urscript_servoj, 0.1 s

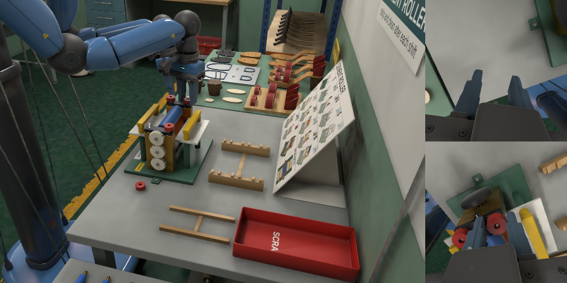R joints -43 26 77 0 -104 -31, 454 134 1006, 0 0 -100, 96 -28 0, 31. L joints 27 -16 118 14 -92 -55, 363 298 953, 25 -15 -96, -50 -87 0, 39. Torso joints 834. Base. Camera 745 -787 1467, -18 82 -54, 97 24 3
servoj([-0.7503, 0.4607, 1.3512, 0.0029, -1.8096, -0.5406]) # right
rq_move(172) # right
servoj([0.4683, -0.2791, 2.0515, 0.2481, -1.6080, -0.9637]) # left
rq_move(149) # left
set_torso([0.834])
set_base([0.000, 0.000, 0.0000])

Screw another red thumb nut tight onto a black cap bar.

servoj([-0.7511, 0.4611, 1.3505, 0.0026, -1.8089, -0.5400]) # right
rq_move(229) # right
servoj([0.4689, -0.2800, 2.0525, 0.2483, -1.6081, -0.9643]) # left
